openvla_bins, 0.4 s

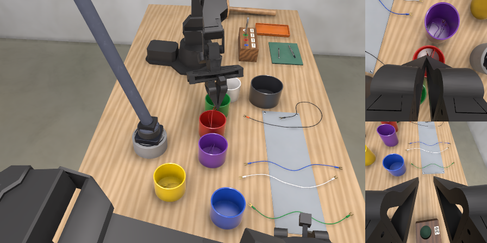R 192 195 535, 23 3 97, 97 -1 -23, 25. L 97 -46 892, 9 91 41, -98 16 -13, 0. Camera 706, 0 -72 -70

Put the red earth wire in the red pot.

128 128 128 128 128 128 95 126 137 153 125 131 131 0
